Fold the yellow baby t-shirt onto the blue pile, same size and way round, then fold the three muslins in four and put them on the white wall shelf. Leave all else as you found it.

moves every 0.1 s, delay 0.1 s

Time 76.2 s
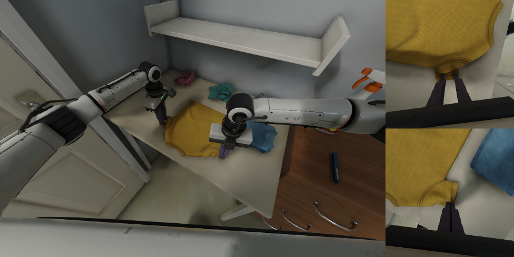C552 R533625310500600500598500479002e604545287 L465627361501600501469501405025e422561299 E503552

hold
L500504499499500500503
L500504499499500500494
hold
L499504500500500500491
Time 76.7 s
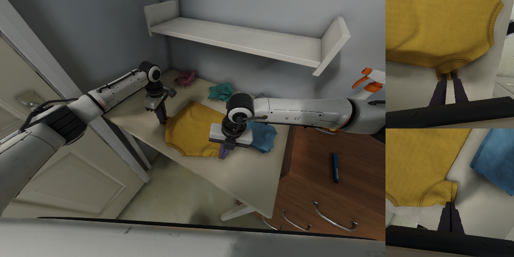C552 R533625310500600500598500479002e604545287 L465627361500600500469501405017e422561299 E503552

L499504500500500500491
L499504499500500500491
hold
hold
hold
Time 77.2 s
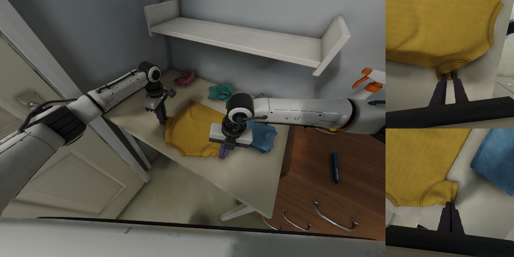C552 R533625310500600500598500479002e604545287 L465627361501600501469501405016e421561299 E503552

hold
hold
L500504500499500501495
hold
hold
hold
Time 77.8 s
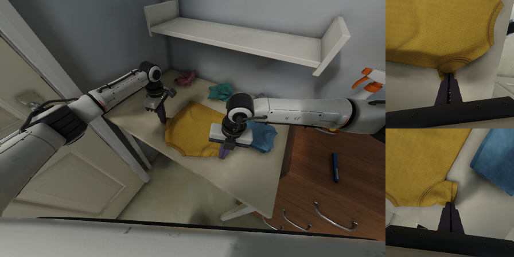C552 R533625310500600500598500479002e604545287 L465627361500600500469500405003e422561299 E503552

hold
L499504499500500500490
hold
hold
R500499500500499500500 L498500502500504500500
R500498500 L495495504499508501500
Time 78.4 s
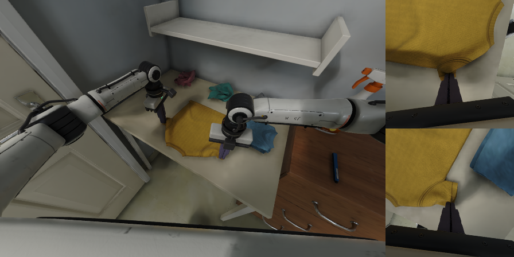C552 R533625310500600500598500479002e604545287 L465627361500600501469501405002e422561299 E503552

R501497501500498500500 L494491506499510501500
R501497501500497500500 L494490506500511500500
R501497500500497500500 L492490506500513500500
R501498499500497500500 L490493506500514500500
R501498499499497500500 L491496506500515500500
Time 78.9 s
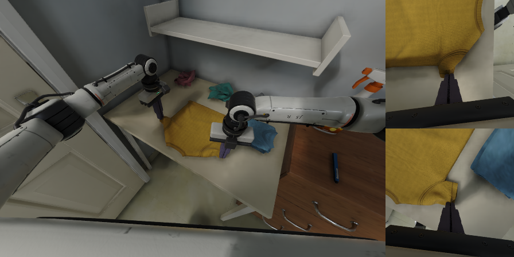C552 R534623310500600500599500484002e604545287 L461622364500600500449500414002e422558300 E503552

R501499500499497500500 L491498506500515500500
R501499500500498500500 L492500505500514500500
R502499499500498500500 L492501503500513501500
R502499499500498500500 L493500502500511500500
R501500499500498500500 L494500502500509500500
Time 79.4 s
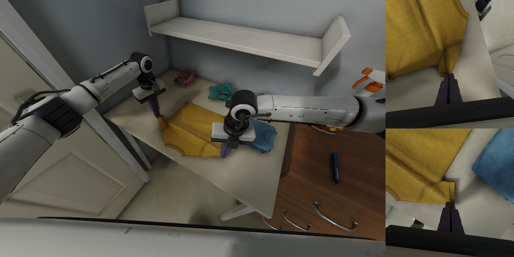C552 R534622310500600500599500488002e605544286 L457622367499600499428499431002e422556301 E503552

L496500501500505500500
hold
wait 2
L500500500500501500500
R500501501 L501501500
R500502501 L502502500500501500500
